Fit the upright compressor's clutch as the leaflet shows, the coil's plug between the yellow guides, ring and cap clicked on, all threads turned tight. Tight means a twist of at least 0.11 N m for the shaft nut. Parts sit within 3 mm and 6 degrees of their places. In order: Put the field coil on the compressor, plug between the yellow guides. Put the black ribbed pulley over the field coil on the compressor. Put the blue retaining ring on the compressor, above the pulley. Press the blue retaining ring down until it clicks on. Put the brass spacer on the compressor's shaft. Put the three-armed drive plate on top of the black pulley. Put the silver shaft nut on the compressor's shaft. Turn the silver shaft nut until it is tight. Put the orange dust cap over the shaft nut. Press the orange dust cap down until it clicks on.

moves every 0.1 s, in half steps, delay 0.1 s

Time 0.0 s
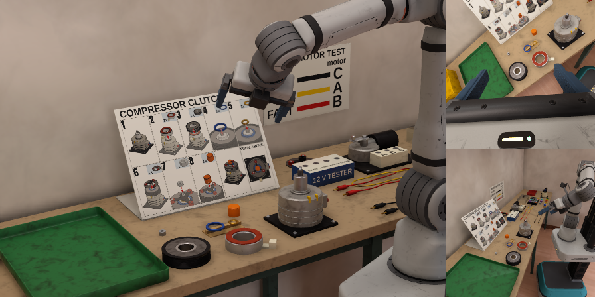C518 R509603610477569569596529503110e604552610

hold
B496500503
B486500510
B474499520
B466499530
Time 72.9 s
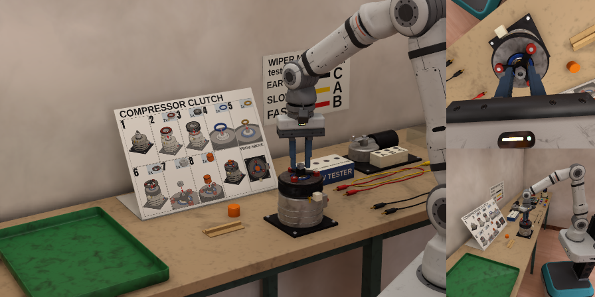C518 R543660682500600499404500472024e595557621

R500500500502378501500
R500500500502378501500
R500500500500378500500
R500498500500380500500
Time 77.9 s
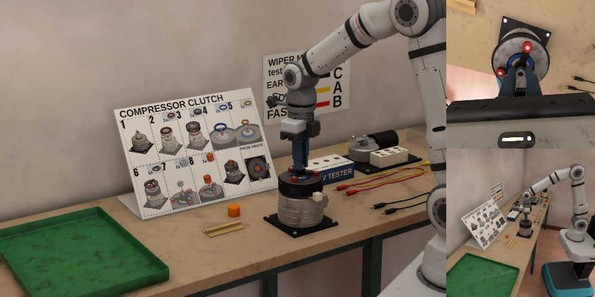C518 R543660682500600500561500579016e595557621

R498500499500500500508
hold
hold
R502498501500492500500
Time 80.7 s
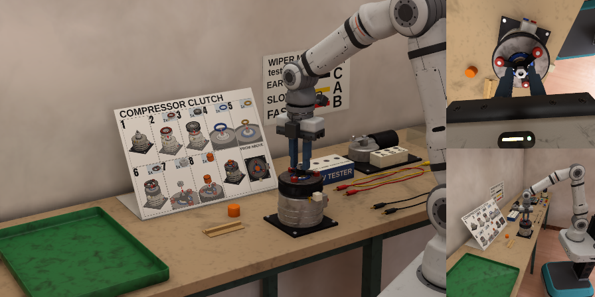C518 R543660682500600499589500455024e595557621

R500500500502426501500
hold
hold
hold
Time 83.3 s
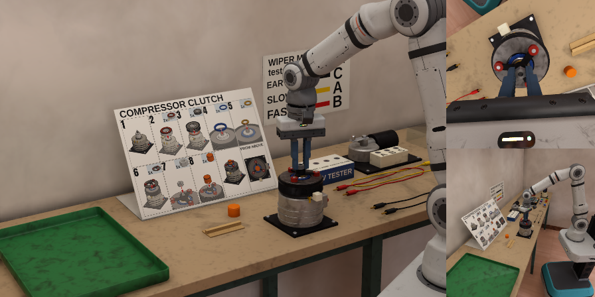C518 R543660682500600500400500505016e595557621

R498500499500622497500
R498500499500622497500
R498500499500620500500
R498500499500620500500
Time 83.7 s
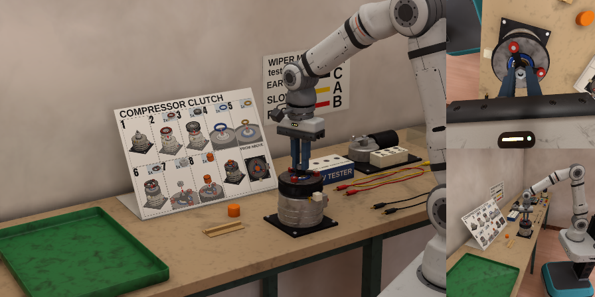C518 R543660682500600500448500586016e595557621

R498500499500622500500
R498500499500622500500
R498500499498622499500
R498500499500622497500
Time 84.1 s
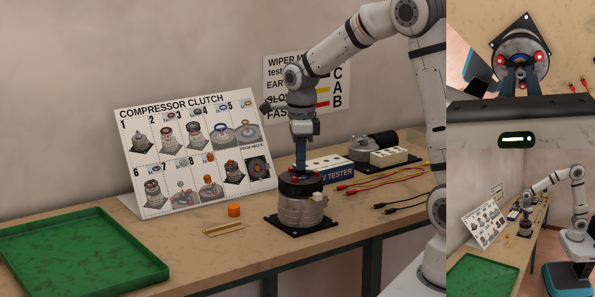C518 R543660682500600500522500597016e595557621

R498498499500596497500
R498498499500548500500
R498498499500514500500
hold
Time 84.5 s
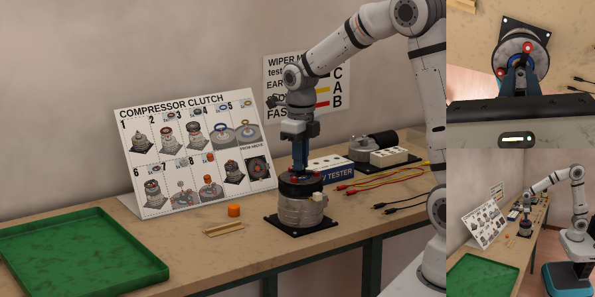C518 R543660682500600500562500579016e595557621

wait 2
R498498499500498500510
R498498499500498500508
hold
R500500500500500500500
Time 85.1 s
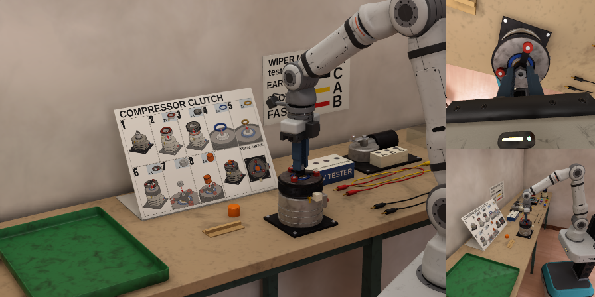C518 R543660682500600500561500579026e595557621

R500500500500476500500
R500500500500430500500
R500500500499396502500
R500500500499384502500
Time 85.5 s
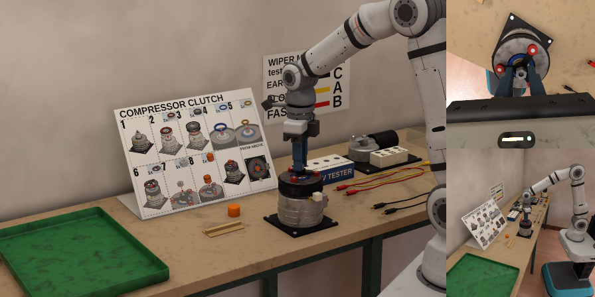C518 R543660682500600500524500597024e595557621

R500500500499384502500
R500500500502384501500
R502500501502384501500
R500498500500384500500
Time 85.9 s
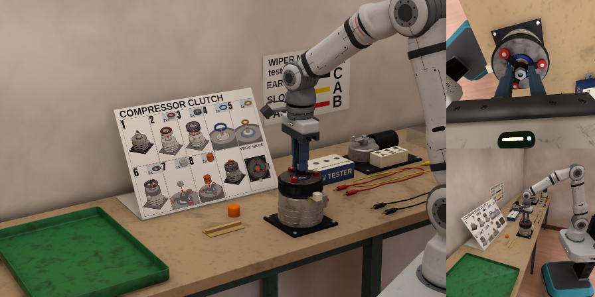C518 R543660682500600500444500583024e595557621

R500498500500384500500
R500500500499382502500
R501500498499382502500
R500500500500384500500
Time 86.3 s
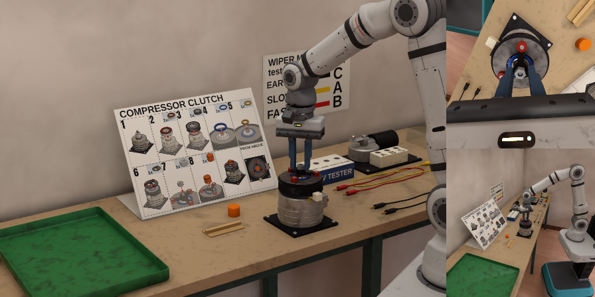C518 R543660682500600500400500503024e595557621

R500500500500384500500
R500500500500384500500
R500500500500384500500
R500500500500384500500
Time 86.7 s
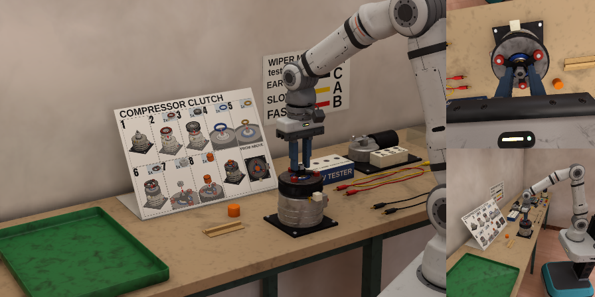C518 R543660682500600500431500428024e595557621

R500500500499384502500
R500500500499382502500
R500498500500382500500
R500498500502384501500
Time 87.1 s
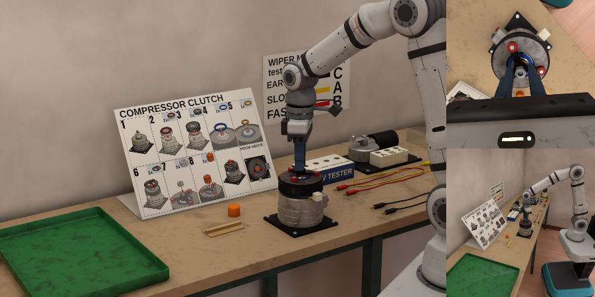C518 R543660682500600500508500400024e595557621

R500500500500410500500
R501500498500454500500
R500500500500486500500
hold
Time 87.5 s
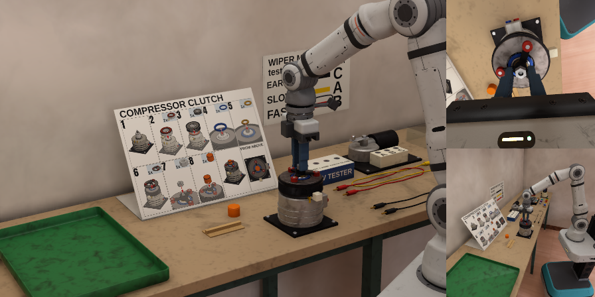C518 R543660682500600500538500407024e595557621

hold
R500500500500500500476
hold
hold
hold
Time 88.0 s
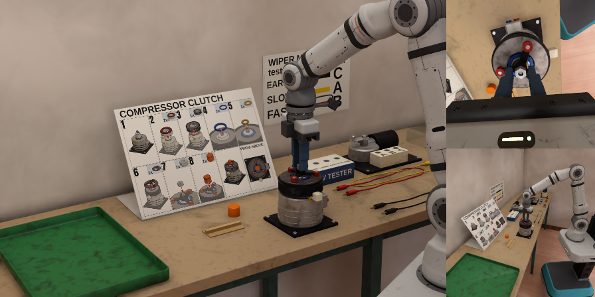C518 R543660682500600500538500408017e595557621

hold
hold
R500500500500528500500
R500500500500574500500
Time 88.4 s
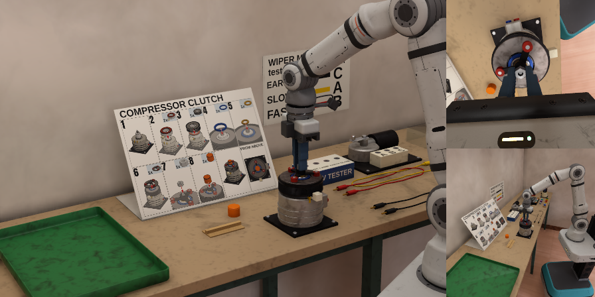C518 R543660682500600500532500405016e595557621

R500500500500608500500
R500500500500620500500
R500500500500624500500
R500500500498624499500
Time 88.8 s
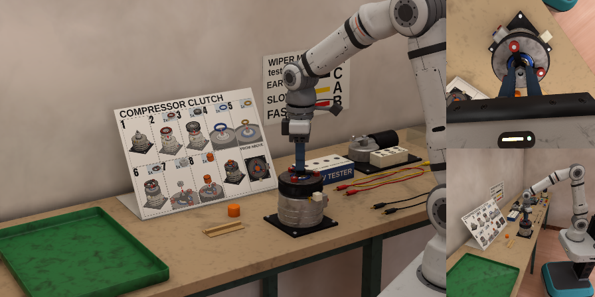C518 R543660682500600500462500407016e595557621

R501500498500622497500
R501500498500622497500
R500500497500624500500
R500500497500624500500
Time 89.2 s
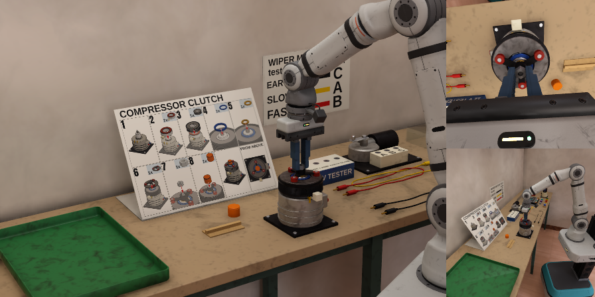C518 R543660683500600500405500470016e595557621

R500500497498622499500
R498500499498622499500
R498500499498624499500
R498500499498624499500
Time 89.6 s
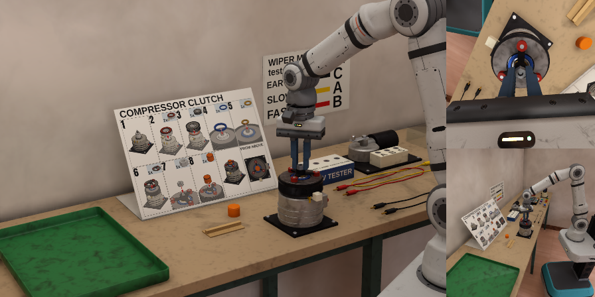C518 R543660682500600500416500555016e595557621

R498500499500622497500
R498500499500622497500
R498500499500598500500
R498500499500550500500
